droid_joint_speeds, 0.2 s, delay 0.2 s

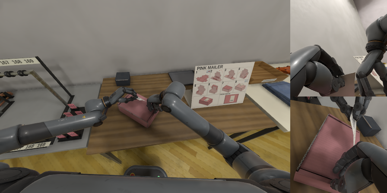R joints 21 34 -38 128 40 -84 16, 451 -36 877, -13 -3 -99, 68 73 -11, 11, tips 17 33 124, 25 61 124, 6 60 125, -14 61 121. L joints 22 76 -59 125 48 27 28, 481 73 960, 23 -83 -50, -50 34 -80, 0, tips 17 -42 122, 24 -53 124, 6 -53 125, -13 -48 121. Torso joints 631. Base. Head 2 49. Camera 126 3 1383, 65 2 -76, 3 -100 0

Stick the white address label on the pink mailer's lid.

[0.01, 0.00, 0.00, 0.00, 0.00, 0.00, 0.00, 0.84, 0.000, 0.000, 0.000, 0.000, 0.000, 0.000, 0.000, 0.000, 0.000, 0.000, 0.000, 0.000, -0.08, -0.03, 0.06, 0.03, 0.07, -0.02, -0.12, 0.99, 0.000, 0.000, 0.000, 0.000, 0.000, 0.000, 0.000, 0.000, 0.000, 0.000, 0.000, 0.000, 0.000, 0.000, 0.000, 0.00, 0.00, 0.00]
